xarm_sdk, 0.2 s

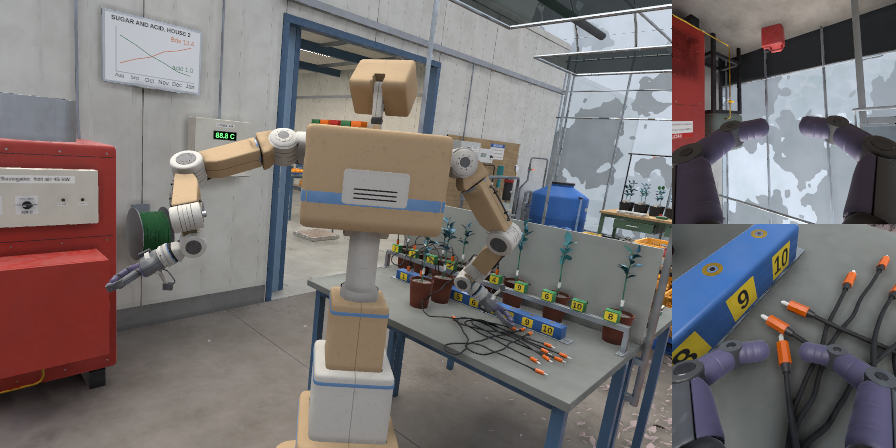R 114 -597 23, -31 -76 -57, -93 38 0, 24, tips 0 -20 130, 0 20 131. L -276 680 211, -18 84 -51, -98 -21 0, 25, tips 0 21 130, 0 -20 131. Base. Camera -1373 183 625, 98 -6 -18, -4 -99 9
right.set_servo_cartesian([114.4, -597.4, 22.6, -179.9, -55.1, -112.2])
right.set_gripper_position(164)
right.move_thumb(0.0, -20.5, 129.9)
right.move_index(0.0, 20.4, 130.7)
left.set_servo_cartesian([-275.6, 680.3, 211.5, 179.6, 59.6, -78.2])
left.set_gripper_position(167)
left.move_thumb(0.0, 21.0, 130.4)
left.move_index(0.0, -20.4, 130.6)
base.move(0.0, 0.0, 0.0)

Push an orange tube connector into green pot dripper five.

right.set_servo_cartesian([114.2, -599.3, 10.9, -179.6, -55.1, -112.4])
right.move_thumb(0.0, -20.4, 129.9)
right.move_index(0.0, 21.0, 130.3)
left.set_gripper_position(166)
left.move_thumb(0.0, 21.1, 130.6)
left.move_index(0.0, -21.1, 130.5)
